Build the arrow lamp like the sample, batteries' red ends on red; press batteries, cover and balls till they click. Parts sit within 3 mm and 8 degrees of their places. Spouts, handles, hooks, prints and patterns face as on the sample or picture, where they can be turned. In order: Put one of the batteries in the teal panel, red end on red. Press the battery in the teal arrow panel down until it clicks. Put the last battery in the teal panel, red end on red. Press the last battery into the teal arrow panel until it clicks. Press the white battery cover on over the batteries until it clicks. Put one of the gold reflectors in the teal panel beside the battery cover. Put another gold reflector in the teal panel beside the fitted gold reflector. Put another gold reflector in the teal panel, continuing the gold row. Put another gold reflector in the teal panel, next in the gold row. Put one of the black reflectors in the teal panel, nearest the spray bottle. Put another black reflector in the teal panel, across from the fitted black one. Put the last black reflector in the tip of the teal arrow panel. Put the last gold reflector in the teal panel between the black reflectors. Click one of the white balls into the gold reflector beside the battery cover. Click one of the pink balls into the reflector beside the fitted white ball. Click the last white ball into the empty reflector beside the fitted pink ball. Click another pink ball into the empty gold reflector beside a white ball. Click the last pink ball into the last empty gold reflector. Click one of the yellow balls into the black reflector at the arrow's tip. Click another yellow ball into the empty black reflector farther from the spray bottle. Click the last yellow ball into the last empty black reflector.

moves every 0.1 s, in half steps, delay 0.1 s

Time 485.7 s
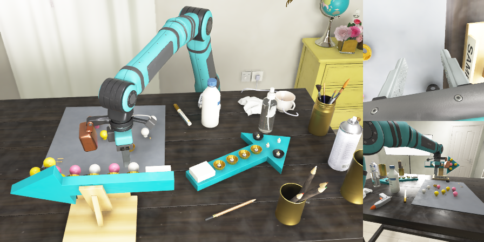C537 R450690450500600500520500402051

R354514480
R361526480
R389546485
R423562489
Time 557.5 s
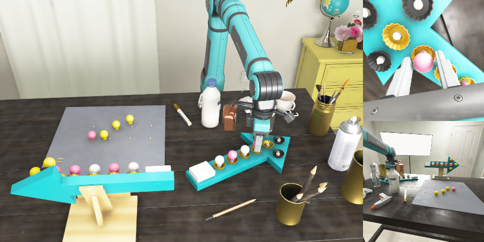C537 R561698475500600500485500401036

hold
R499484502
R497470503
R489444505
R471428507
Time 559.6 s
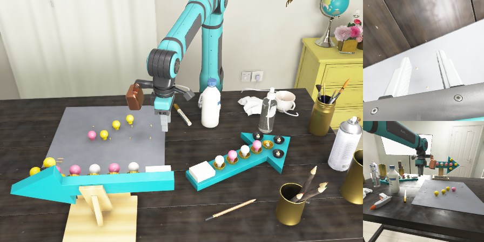C537 R478686488501600500485500401040

R342508526
R342510526
R341510524
R341512524
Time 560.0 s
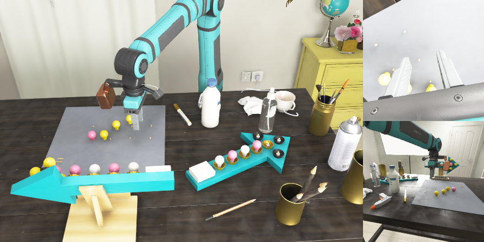C537 R454688492501600500485500401040

R341514524
R345518525
R361528523
R385538519
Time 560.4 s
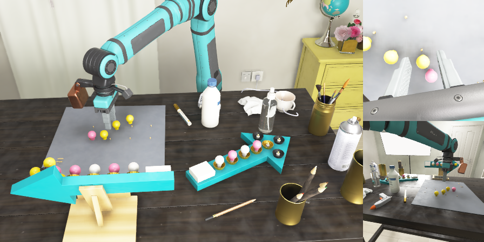C537 R430690495501600500485500401040

R421542512
R453540508
R479528505
hold
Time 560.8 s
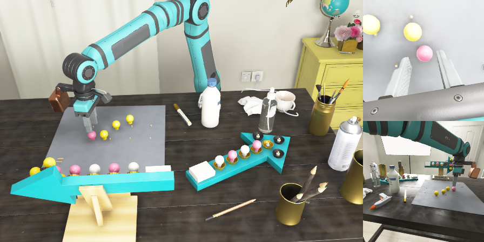C537 R417697497501600500485500401040

hold
hold
hold
hold
hold
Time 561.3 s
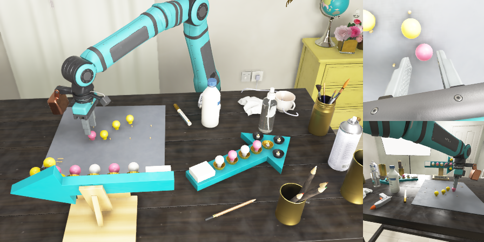C537 R416698497500600500485500401040

R504496499
R506496499
hold
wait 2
R502498501
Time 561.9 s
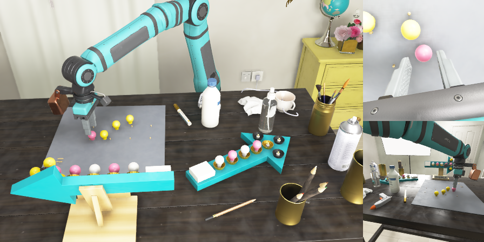C537 R417698497500600500485500401040

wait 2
R502510501
R502524501
R502534501
R502536501
R502528501
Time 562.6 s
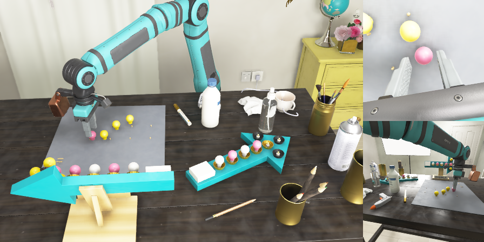C537 R417702497500600500485500401040

R502518501
hold
hold
hold
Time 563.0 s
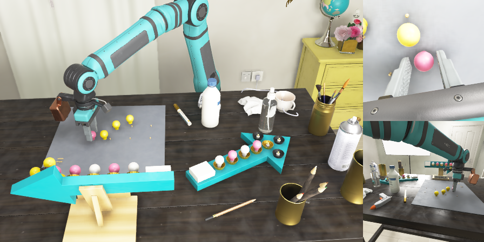C537 R417705497500600500485500401040

hold
R502498501500500500483
hold
hold
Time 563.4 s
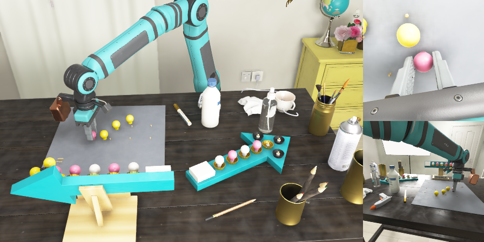C537 R417705497500600500485500401027

hold
R502498500500500500494
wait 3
R502486501
R502470501
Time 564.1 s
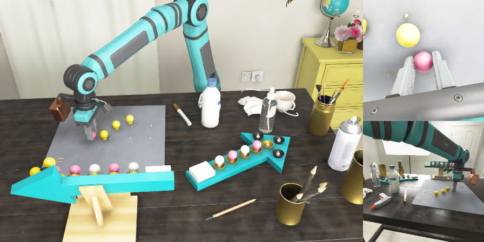C537 R417705497500600500485500401027

R504444501
R511424501
R539414498
R573418496
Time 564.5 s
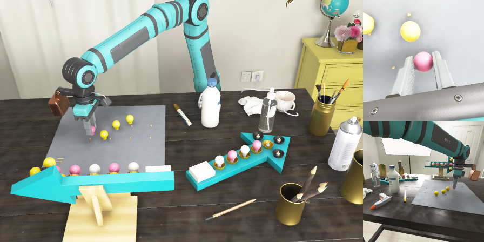C537 R418696497500600500485500401027

R609434490
R633454488
R645472487
R650480488
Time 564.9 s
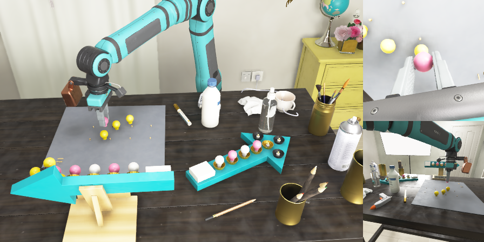C537 R436688495500600500485500401027

R652486488
R652488488
R652490488
R652490488
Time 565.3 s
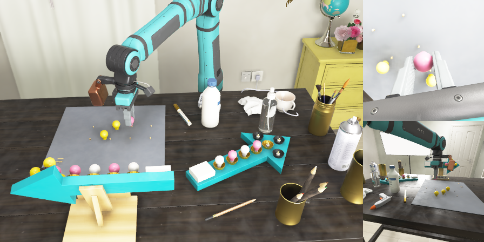C537 R459686493500600500485500401027

R652490488
R652490488
R652492488
R651492486
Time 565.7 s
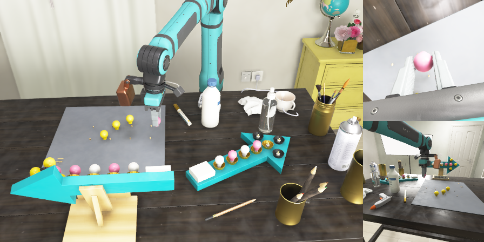C537 R482685491500600500485500401027

R651494486
R650494488
R650494488
R650494488
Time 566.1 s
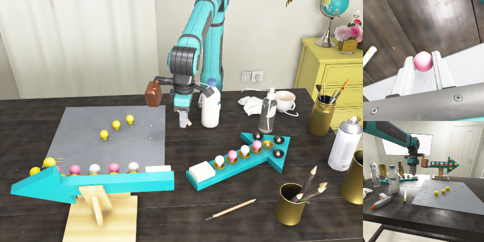C537 R505684488500600500485500401027

R651494486
R651496486
R651496486
R651498486
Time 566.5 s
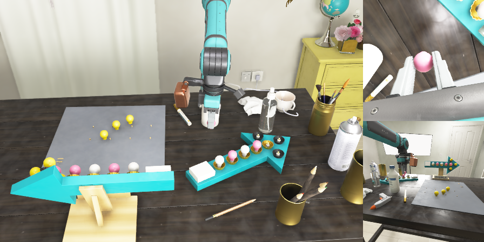C537 R528684486499600500485500401027

R651498486
R651500486
R649502486
R645508487
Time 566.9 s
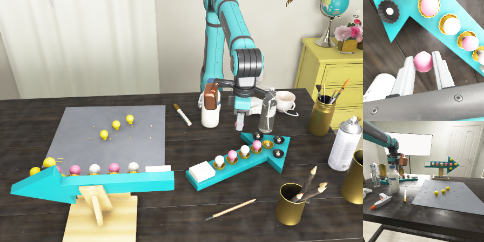C537 R551684483499600500485500401027

R629518489
R607528491
R573534494
R543534497
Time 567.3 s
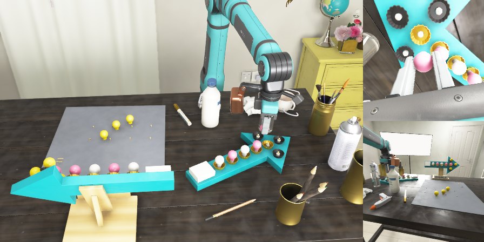C537 R569688482500600500485500401027

R521524501
hold
hold
hold
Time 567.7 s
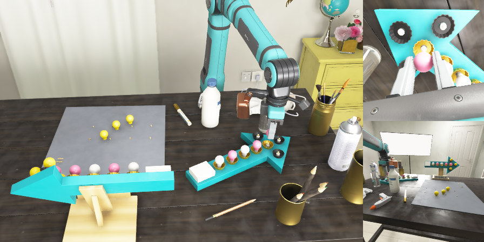C537 R572691481500600500485500401027

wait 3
R497498503
R495498503
hold
hold
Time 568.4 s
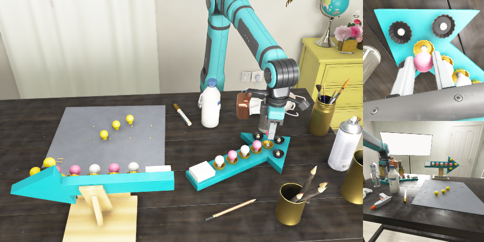C537 R572691482500600500485500401027

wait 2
R499506502
R498514500
R498522500
R500522500
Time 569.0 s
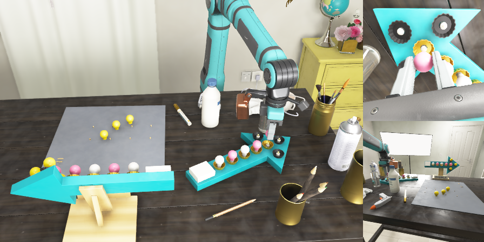C537 R572693481500600500485500401027

R500518502
R499512502
R499510502
R499508502500500500492
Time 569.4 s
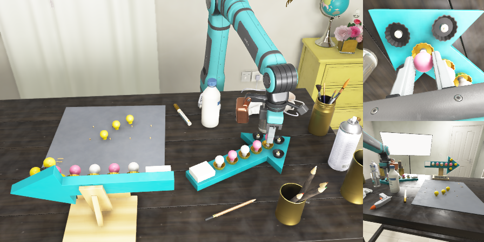C537 R572696481500600500485500401027

R499508502
R499508502
R499508502
R499510502
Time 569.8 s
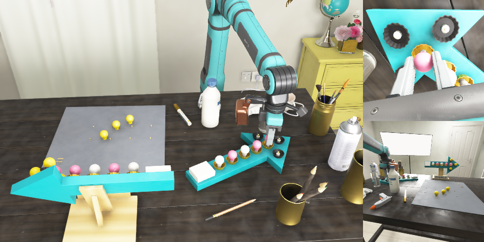C537 R572697481500600500485500401027

R499510502
R499512502
hold
hold
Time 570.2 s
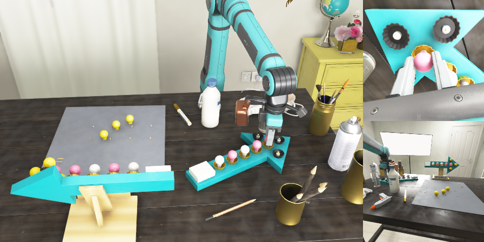C537 R572698481500600500485500401027

hold
R499504502
R499498502500500500510
R499496502500500500509
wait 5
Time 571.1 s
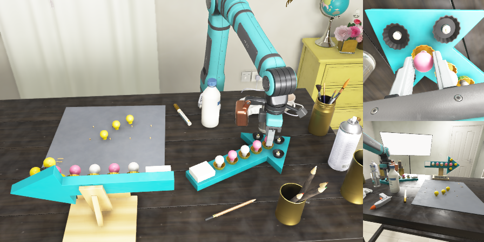C537 R572698481500600500485500401036

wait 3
R500486502
R500470502
R499446502
R493426504
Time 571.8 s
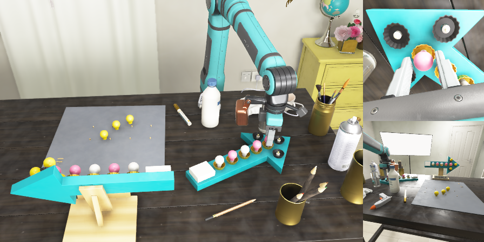C537 R572696481500600500485500401036

R464422511500496500500
R430428518498494500504
R396450529500492500500
R373468535500490500500
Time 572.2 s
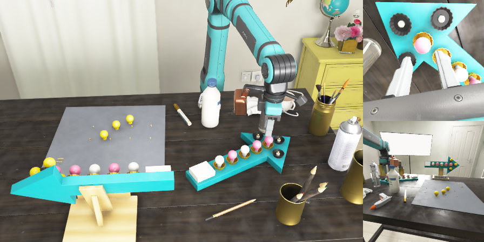C537 R566685483500600500487500401040

R362484540500490500500
R356488541500490500500
R354492542500490502500
R352492542499490502500
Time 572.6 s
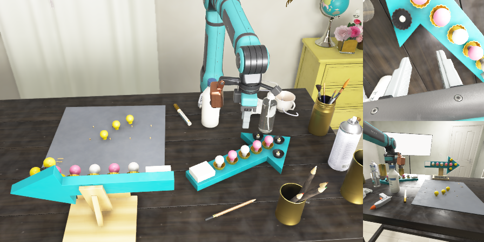C537 R545682488501600500492500400040

R352494542499490502500
R352494542499490502500
R352494542500490502500
R352496542500488502500
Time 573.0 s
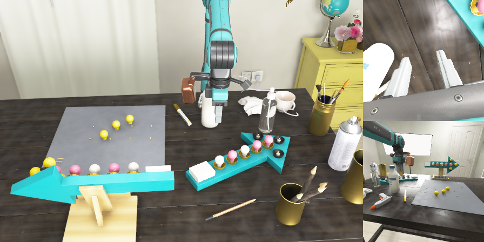C537 R523681495501600499498500400040

R352498544500488502500
R352500544500488502500
R355502546500490502500
R355504546500490502500
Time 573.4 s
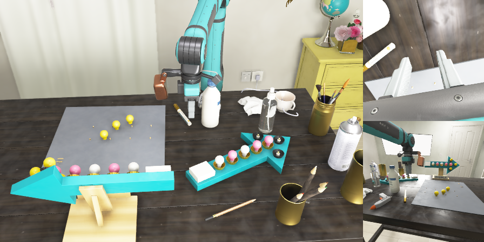C537 R500681501501600500504500400040

R355506548500490502500
R356508550500490502500
R356516551500490502500
R359522555500490502500
